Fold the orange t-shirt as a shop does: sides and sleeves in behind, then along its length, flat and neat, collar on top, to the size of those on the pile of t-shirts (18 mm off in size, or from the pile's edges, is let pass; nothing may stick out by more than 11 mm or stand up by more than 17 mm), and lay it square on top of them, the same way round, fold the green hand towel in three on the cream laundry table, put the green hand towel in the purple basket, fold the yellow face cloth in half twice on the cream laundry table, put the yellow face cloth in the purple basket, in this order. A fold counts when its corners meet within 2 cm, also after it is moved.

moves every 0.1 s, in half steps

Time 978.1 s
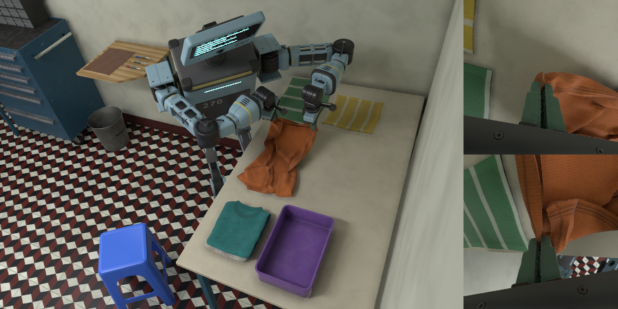C545 R510810607521589540459546421004e438763537 L553810581506599513453514413003e591749638

R521548531517500491500e498546512 L523546531506498497500
R521546531517500491500 L521546531505498495500
R519546531517502491500 L519546531
R518546534515502491500 L518546534504500497500
R518544534515500491500 L518544534506500497500
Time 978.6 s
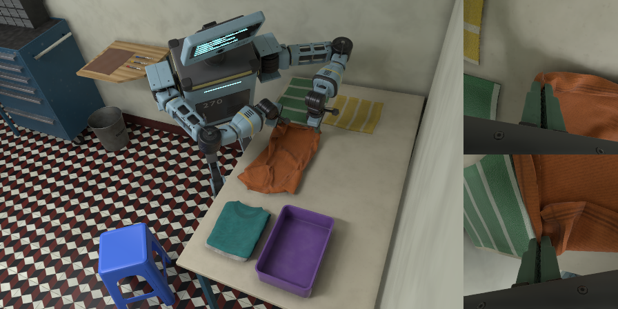C545 R516823616528580553462560430004e437776541 L558823590509598517455519413003e590751646

R515542530513500492500 L517540530
R514538526511500492500 L514536526504500497500
R511528520509500494500 L511528520
R507520515508500497500 L509520515
R503510508 L505510507502500500500
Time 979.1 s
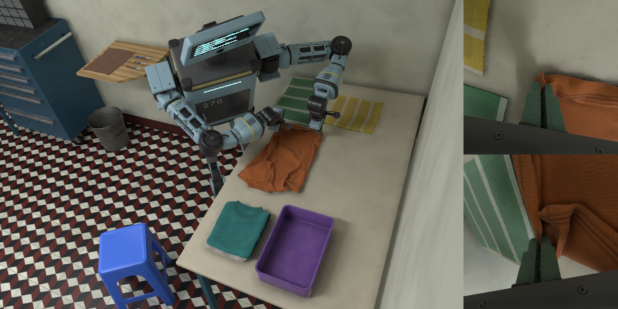C545 R519832623532573561466569436004e437786547 L562831597511597520455522414003e590752650

hold
hold
L500500500
hold
R500500500500500500510 L500500500500500500510
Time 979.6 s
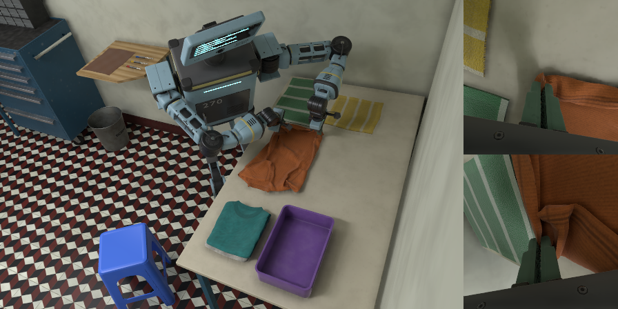C545 R519832623532572561466569436004e437786547 L562832597511597520455523414007e590752649

R500500500502500500505 L500500500500500500505
R500498500502500500506 L500498500
L500498500500500500507
R500498500500500500513 L500496500500500500514
R500498500
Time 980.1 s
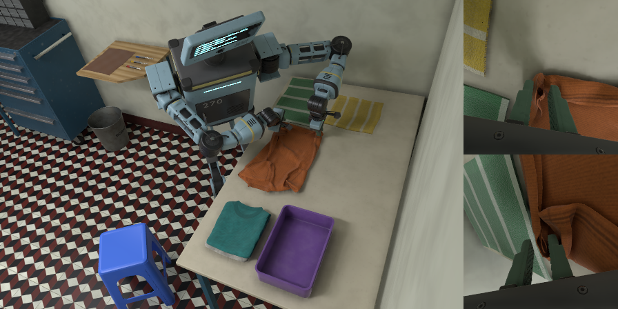C545 R519831623532572562466570436021e437786547 L562831597511597520455523414021e590752650

R500496500500500500507 L500498500500500500507
L500498500
R500498500
hold
hold
hold
